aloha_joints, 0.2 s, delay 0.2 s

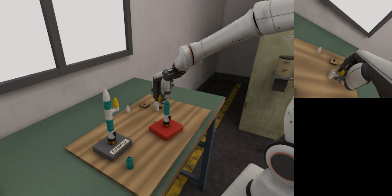R joints 8 0 119 0 24 -14, 622 -52 884, 6 -1 -100, 99 -8 6, 1, tips 21 56 175, 35 86 179, 8 71 173, -15 61 79, -31 59 72. Torso joints 354. Camera 34 520 1290, 70 -57 -43, -64 -77 -2
[0.144, -0.008, 2.078, -0.007, 0.420, -0.247, 0.01, 0.021, 0.056, 0.175, 0.035, 0.086, 0.179, 0.008, 0.071, 0.173, -0.015, 0.061, 0.079, -0.031, 0.059, 0.072, 0.354]

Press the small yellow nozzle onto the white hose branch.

[0.165, -0.001, 2.080, 0.103, 0.424, -0.346, 0.00, 0.023, 0.072, 0.170, 0.032, 0.071, 0.174, 0.008, 0.069, 0.173, -0.015, 0.061, 0.079, -0.030, 0.059, 0.072, 0.354]
